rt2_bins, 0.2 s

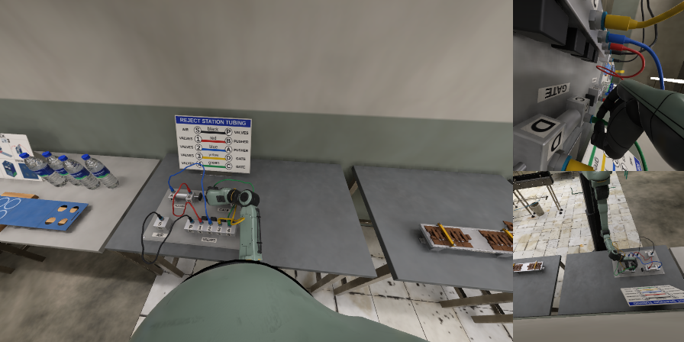R 666 57 76, 87 12 -49, -12 99 2, 0, tips 20 42 128, 25 67 131, 8 55 75, -14 51 68. Base. Head -15 48. Camera 103 -21 813, 65 -17 -74, -26 -97 0

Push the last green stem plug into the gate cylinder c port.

0 128 128 128 128 128 128 255 128 128 128 128 128 128 128 128 128 128 128 128 128 128 128 128 128
